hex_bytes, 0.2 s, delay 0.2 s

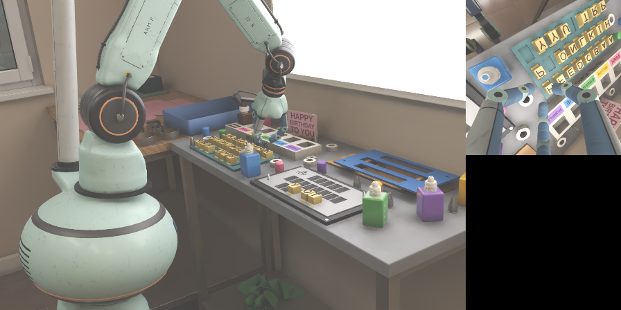R 49 388 1314, -21 91 37, 55 -20 81, 32, tips 0 -24 147, 21 12 147, -21 12 147. Base. Camera 471, -3 31 95, 100 9 0

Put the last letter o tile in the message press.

98685194081C7EF80BC54800800800800800800800800800800800800
